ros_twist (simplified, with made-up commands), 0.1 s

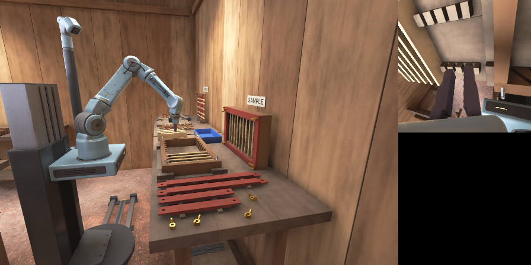R 509 188 119, 0 31 -95, 0 -95 -31, 14. Base. Camera 406 -1053 391, 20 95 -23, 98 -21 0

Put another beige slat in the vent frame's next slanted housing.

twist: {linear: {x: -0.018, y: 0.230, z: 0.000}, angular: {x: -0.25, y: 0.04, z: -0.01}}
gripper: {position: 0.014}
cmd_vel: {linear: {x: 0.000, y: 0.000}, angular: {z: 0.00}}
